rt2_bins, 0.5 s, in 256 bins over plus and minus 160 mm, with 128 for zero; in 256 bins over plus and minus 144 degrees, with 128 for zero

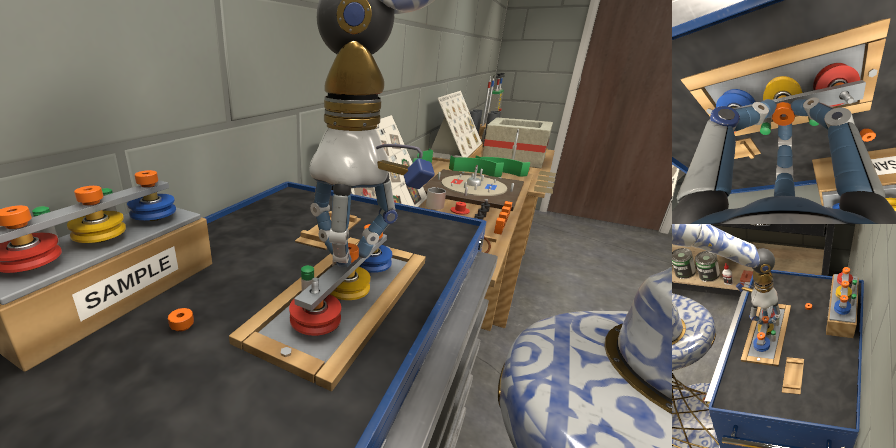R 428 58 74, 1 0 -100, 70 71 1, 19, tips 0 -18 146, 15 9 147, -14 10 146. Base. Camera 236 433 295, 44 -80 -41, -87 -49 1

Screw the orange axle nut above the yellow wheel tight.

0 128 128 128 128 128 71 247 128 128 128 128 128 128 127 127 128 128 128 128
